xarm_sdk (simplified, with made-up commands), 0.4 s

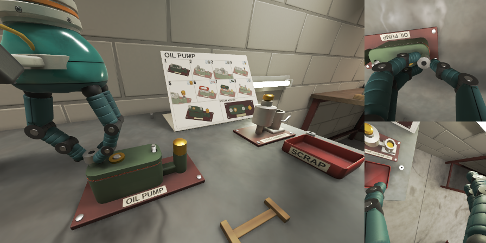R 474 -409 1134, 53 -20 -82, 52 -70 50, 126, tips 0 -75 146, 12 74 147, -12 74 147. L 349 134 913, 0 0 -100, -19 98 0, 11, tips 0 15 145, 12 -15 147, -12 -11 146. Base. Camera 198 -1 1022, 92 -1 -39, -2 -100 0
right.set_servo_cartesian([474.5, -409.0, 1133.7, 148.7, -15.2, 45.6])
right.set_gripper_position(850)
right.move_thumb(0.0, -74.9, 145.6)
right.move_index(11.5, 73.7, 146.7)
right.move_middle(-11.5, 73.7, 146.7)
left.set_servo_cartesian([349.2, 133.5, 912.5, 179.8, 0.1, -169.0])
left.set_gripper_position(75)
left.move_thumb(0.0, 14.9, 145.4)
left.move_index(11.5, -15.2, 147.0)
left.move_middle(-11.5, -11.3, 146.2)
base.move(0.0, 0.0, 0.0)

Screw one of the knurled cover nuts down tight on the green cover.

right.set_servo_cartesian([474.8, -409.2, 1133.4, 148.7, -15.2, 45.6])
right.move_index(11.5, 73.6, 146.8)
right.move_middle(-11.5, 73.6, 146.8)
left.set_servo_cartesian([348.7, 133.5, 912.8, 179.8, 0.1, -164.2])
left.set_gripper_position(112)
left.move_thumb(0.0, 18.3, 145.7)
left.move_index(11.5, -18.4, 147.2)
left.move_middle(-11.5, -14.6, 146.4)
base.move(0.0, -0.1, 0.0)
